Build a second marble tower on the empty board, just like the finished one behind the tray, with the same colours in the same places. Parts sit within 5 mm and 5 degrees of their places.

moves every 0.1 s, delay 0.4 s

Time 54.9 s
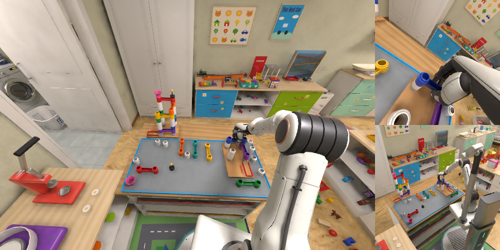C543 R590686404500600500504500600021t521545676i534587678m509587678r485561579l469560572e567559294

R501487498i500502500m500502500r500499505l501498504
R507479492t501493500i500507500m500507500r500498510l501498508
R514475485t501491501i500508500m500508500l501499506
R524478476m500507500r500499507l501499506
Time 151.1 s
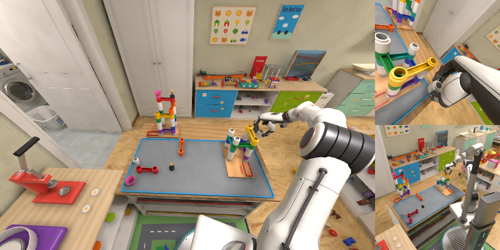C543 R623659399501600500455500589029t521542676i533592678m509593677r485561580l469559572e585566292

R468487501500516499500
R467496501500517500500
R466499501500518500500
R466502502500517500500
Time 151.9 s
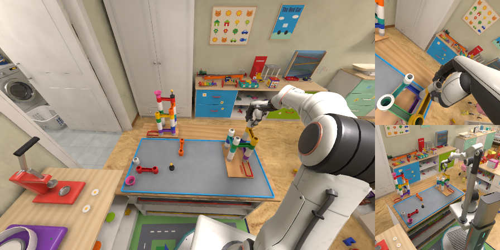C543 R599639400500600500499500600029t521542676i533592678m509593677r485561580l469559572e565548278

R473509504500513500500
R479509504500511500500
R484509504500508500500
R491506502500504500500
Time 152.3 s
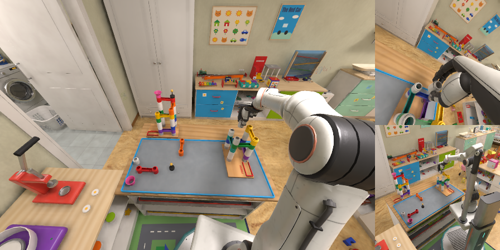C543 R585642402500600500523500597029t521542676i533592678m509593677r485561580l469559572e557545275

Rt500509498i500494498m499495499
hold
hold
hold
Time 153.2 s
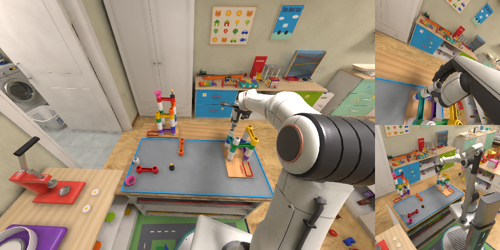C543 R576645404500600500537500593029t521541676i534591678m508592677r485561580l469559572e553545277

R500505499
R500510499
R500515499
R501515499
R501512499
R500507498
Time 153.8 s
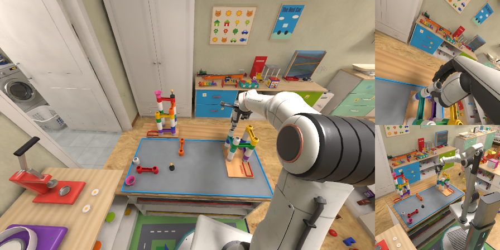C543 R576647404500600500537500593029t521541676i534591678m508592677r485561580l469559572e553545277

R500505498
R500505499
R500505499
R500504499
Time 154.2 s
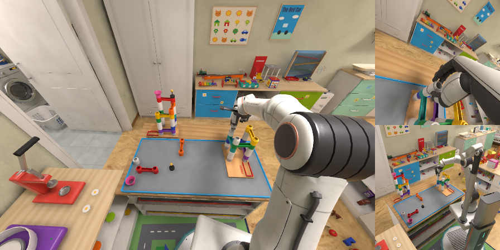C543 R576652404500600500537500593029t521541676i534591678m508592677r485561580l469559572e553546279

R500504499
hold
R501503498
hold
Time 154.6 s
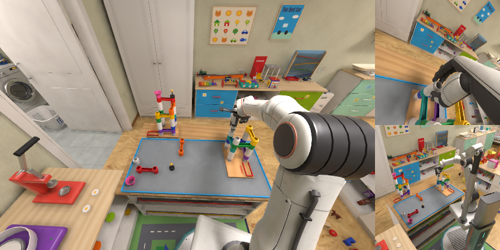C543 R576654404500600500537500593029t521541676i534591678m508592677r485561580l469559572e554547279

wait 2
R500502499t500505499i499498499m500498499
Rt501500500i500499500m500499500
Rt500499500i500501500m500501500
R500501498t500499500i500502500m500502500
Rt500498500i500503500m500503500
Rt500497500i500503500m500503500
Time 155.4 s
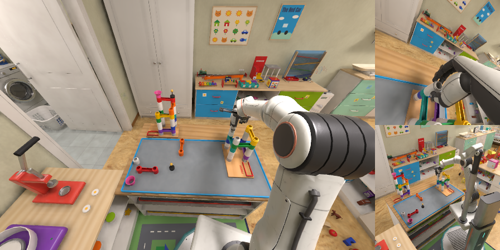C543 R576655404500600500537500593029t521541676i534591677m508592677r485561580l469559572e554547280

R501499499t500493500i500508500m500507500r500497504l501498504
R501497499r500498504l500498504
R500492499r500497509l501497508
R498488499500501500500t501504501i500497501m501497501r500498511l501498510
R490483502500504500500i500496501
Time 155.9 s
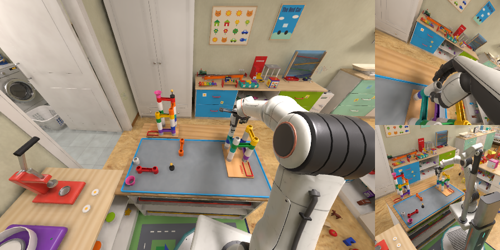C543 R576655404500600500537500593035t521538676i534594678m508595677r485561580l469559572e554547280

R480482506500506500500t500498500i500501500m500502500r500500503l501500502
R467492510500510500500m500504500r500500501l501500501
R458505512500514500500t500501500i500498500m500499500
R455515509500515499500t501508499i499494499m500494499r501500500l501500500
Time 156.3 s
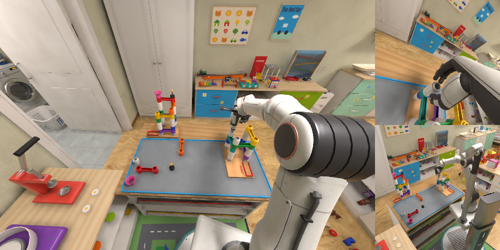C543 R576652404500600500538500593046t521533676i534601678m508600678r486558589l469556580e553546279

R454519505500515499500t500502500i500499500m500498500r500500501l500500501
R455522500500516500500t500501500i500499500m500499500l500500501
R456523496500517500500t500503500i500498500m500498500r500500499l500500499
R458523493500516500500t500501500i500499500m500498500r499500500l501500500
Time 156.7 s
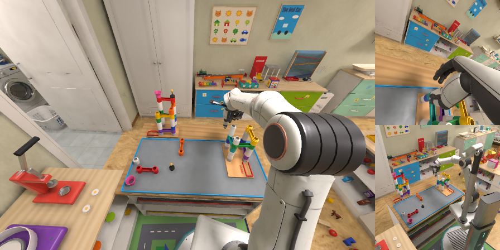C543 R563648408500600500551500586047t521532676i534600678m509601678r486557593l470555584e548547281

R457525491500516500500t500503500i500499500m500498500r500500499l500500499
R458526490500517500500t500498500m500501500r500500501l500500501
R459526490500517501500
R459526489500516501500
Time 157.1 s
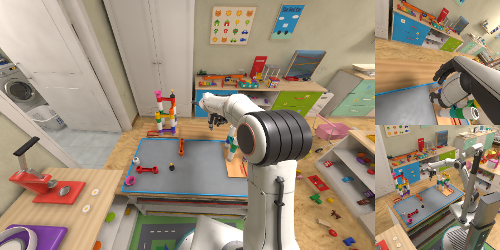C543 R543657409500600500571500571038t521537676i534596678m509597678r486557594l470555585e539552289

R459526490499516501500
R460527491499517500500
R460529492499517500500
R460530494500517501500
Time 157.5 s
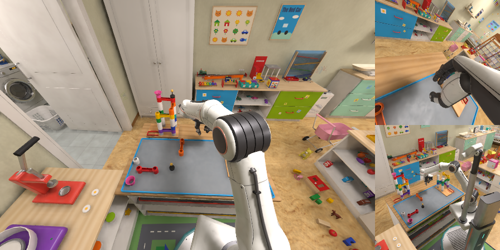C543 R524668405500600501587499550036t522538676i534596678m509596678r486557594l469555585e528560296

R463528496500516501500
R468526497499514501500
R474523498500511501500
R481517499500509501500
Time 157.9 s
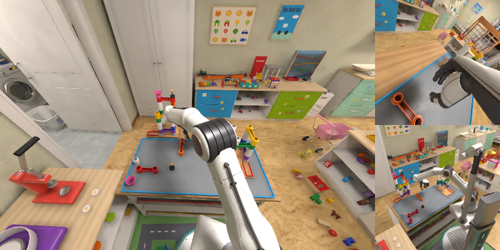C543 R506680402501600500597499525037t522537676i534596678m509596678r486557594l469555585e516573304

R487512499500506501500
R494506499
R499502499
hold
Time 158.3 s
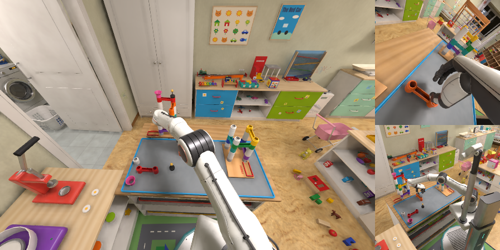C543 R491691400501600500600499503037t522537676i534596678m509596678r486557594l469555585e507591311

R501500499500500501500
hold
R501501500
R501507500
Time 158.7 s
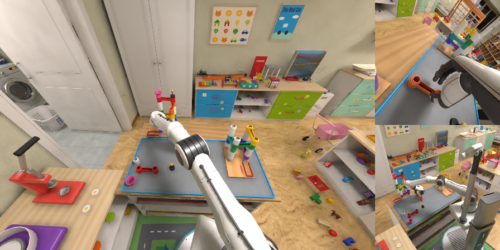C543 R487694400501600500600499497037t522537676i534596678m509596678r486557594l469555585e504598312

R502515500
R502521499
R501522499t500502500i500498500m500498500
R500518499t500508500i500492500m500492500
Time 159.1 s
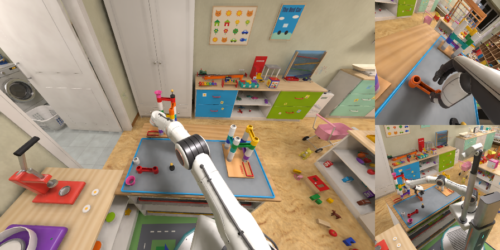C543 R487694401500600500600500497037t522537676i534596678m509596678r486557594l469555585e505598313

R500515499t500511500i500488500m500489500
R501509499t500511500i500489500m500489500
R501505498t500501500i500499500m500499500r500500499l501500499
Rt500504498i499499499m500500499r500500497l501500497
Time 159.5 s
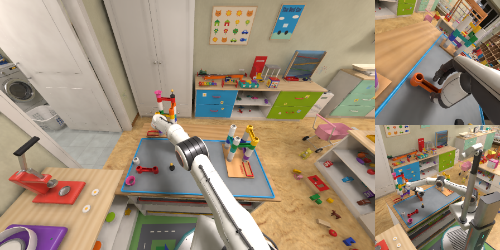C543 R488702401500600500600500497037t522537676i534595678m509596678r486557594l469555585e504602314

Rt501509497i499498498m500498498r500500496l501501496
Rt501510497i499496498r500500496
Rt501510497i499495498m500495498r500500496l501501496
Rt501509498r500500496
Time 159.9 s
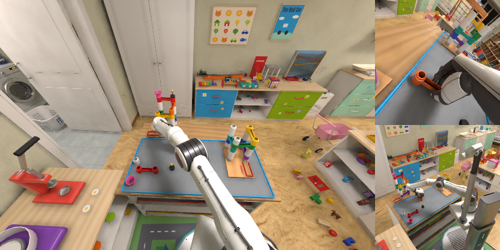C543 R488706401500600500600500497019t521545677i534585679m509586678r486557594l470555585e504605315

Rr500501496l501501497
R501498499r500501496l500501497
R501491499r500501496l500501497
R502483499
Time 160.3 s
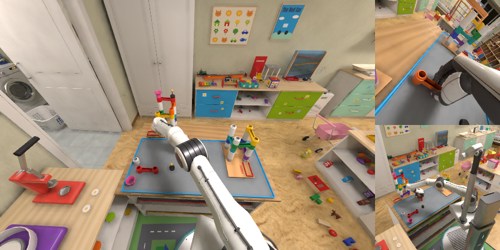C543 R488707401500600500600500497018t522547676i533586677m509587677r486557589l470556581e504605314

R507473498500497500500i499494499r499501496l500501497
R514468497500494500500
R525464496500489500500
R535465494500485500500t501510497r500502498l500501498
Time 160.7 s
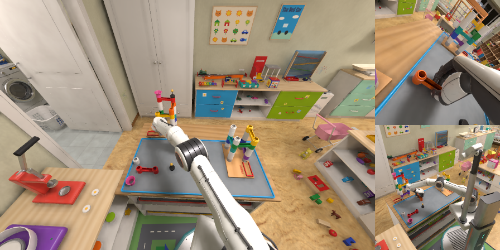C543 R488705401500600500600500497018t522547676i533586677m509586677r486558584l470558576e504604314

R540467493500484500500
R543469493500483499500
R543469494500483499500
R543469494500483499500
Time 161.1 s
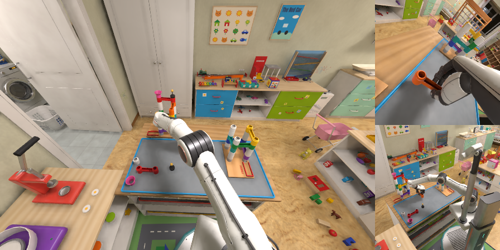C543 R494692400500600500600500507018t522547676i533586678m509586677r486558581l469559573e509588310

R542470493500483499500
R542470493500483499500
R543470493500483499500
R544470493500483499500
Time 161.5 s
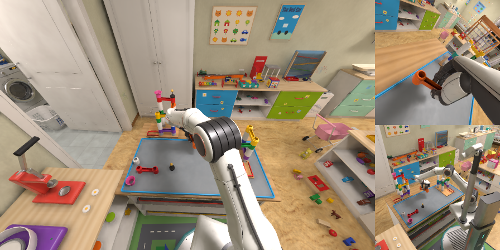C543 R512678398499600500594501533017t522547676i533586678m509586677r486560579l469560572e521565299

R543470493500483500500
R542470494501483500500
R543470495501483500500
R543472495500483500500
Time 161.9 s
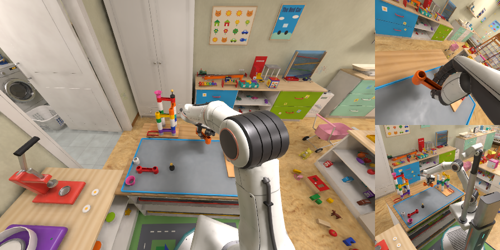C543 R531665395500600499582501557017t522547676i533586678m509586677r486560579l469560572e533551286

R543475498500483500500
R541479501501483500500
R539482504501484499500
R536486505500485499500
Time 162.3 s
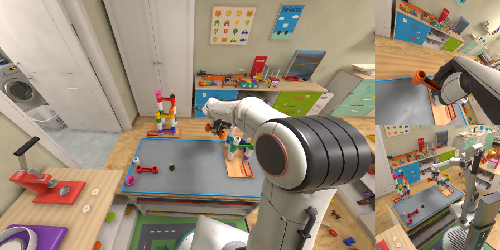C543 R549652393500600500564501577017t522547676i533586678m509586677r486560579l469560572e543543273

R535489507500485500500
R535492509500486500500
R534493510501486500500
R533494512501486500500
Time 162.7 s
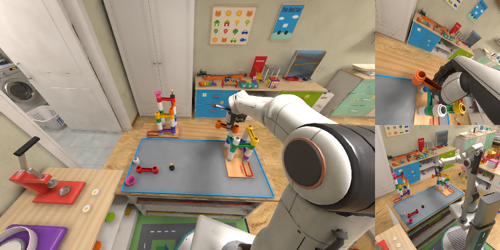C543 R567642394500600500542500591017t522547676i533586678m509586677r486560579l469560572e549541267

R530496512501487500500
R523499510501490500500
R516500506501493500500
R509500502
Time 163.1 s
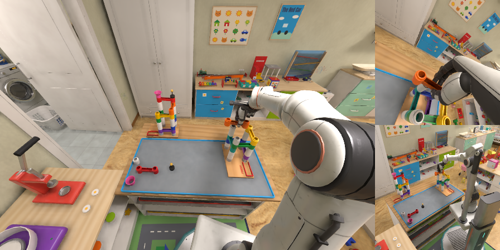C543 R582638399500600499521501598017t522547676i533586678m509586677r486560579l469560572e555543271

R503500500500499500500
R500500499
hold
hold
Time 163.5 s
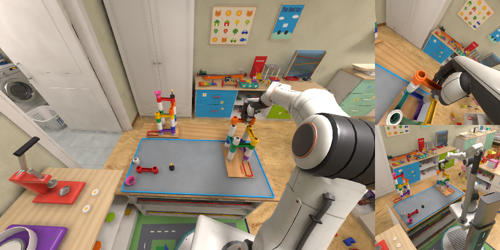C543 R592637404500600500505500600017t522547676i533586678m509586677r486560579l469560572e561547277

R500504498501501500500
R500509498
R500514498
R500516498
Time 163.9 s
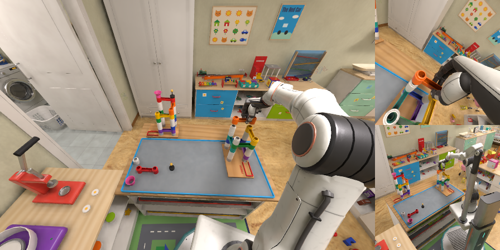C543 R593637404500600500504500600017t522547676i533586678m509586677r486560579l469560572e562547278

R500513499
R500507499
R500505498
R500505498
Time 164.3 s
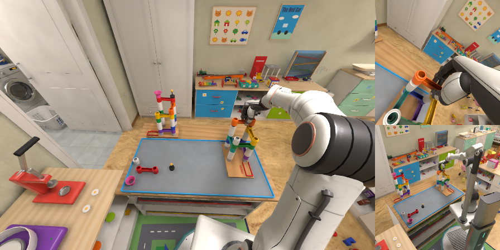C543 R593641404500600500505500600017t522547676i533586678m509586677r486560579l469560572e562547278

R500505499
R500504499
R500504499
R500503499
